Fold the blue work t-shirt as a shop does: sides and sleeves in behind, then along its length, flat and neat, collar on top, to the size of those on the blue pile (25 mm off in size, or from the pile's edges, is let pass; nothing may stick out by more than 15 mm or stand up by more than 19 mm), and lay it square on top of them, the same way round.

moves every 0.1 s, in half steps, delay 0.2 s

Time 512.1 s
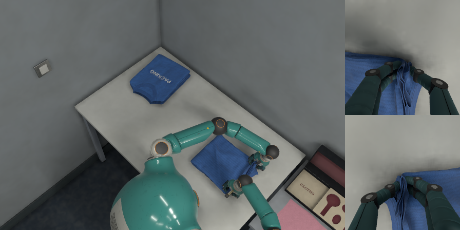C556 R575944426482597518432474568006t500489644i512512646m488511646e606872346 L612945467481597518568526432013t500520646i512490647m488489648e557873485

Lt500470483
Lm500523488
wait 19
R500504498 L502502500
R500498498497500497500 L502498502498500498500
R500492498 L500490502497500497500
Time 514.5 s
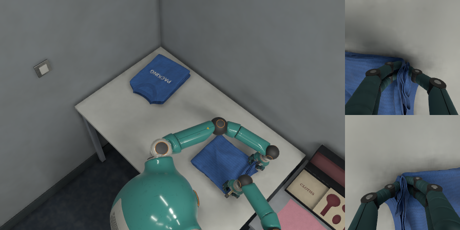C556 R575944426482597518432474568005t500489644i512512646m488511646e606872346 L612945467481596519568527432007t500515645i512492647m488491646e557873484

R500486500497502497500t500527484 L500482502497500497500
R500478502497502497500 L499478504497500495500
R497474503497500497500 L497474503497500495500i500524487
R495474505495500495500 L495474505495500495500
R495474505493500494500 L494474507493500494500
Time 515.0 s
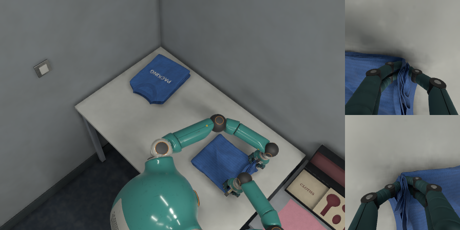C556 R575939426484597516432477569004t500489644i512510646m488511646e606869347 L612941468484597517569523431006t500515645i512493646m488491646e555870488

R494476507493500494500 L494474507493500494500
R492476508495500495500 L494474507493500494500
R490476508495500495500 L492476507495500495500
R492476508493500494500 L492476508495500495500
R490476510493500494500 L492476510493500494500
